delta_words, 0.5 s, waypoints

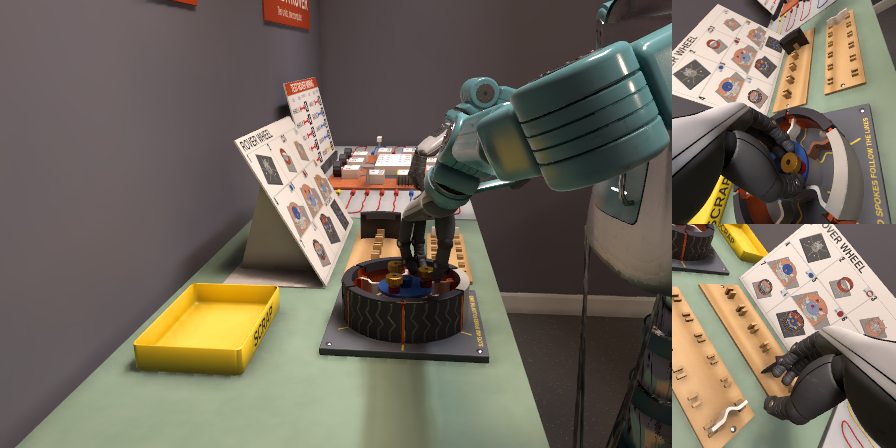R 206 278 1246, 0 100 0, -98 0 -21, 24, tips 15 27 124, 24 66 125, 6 66 125. L 129 308 825, 0 100 -2, 49 -1 -87, 29, tips 15 -24 124, 24 -68 125, 6 -69 126. Base. Camera 387, -1 27 96, 100 2 0

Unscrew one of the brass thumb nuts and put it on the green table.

R right 0 open 1t500500500i500500500m500500500 L left 2 cw 40 close 1t501500500i500501500m500500500 B500500500
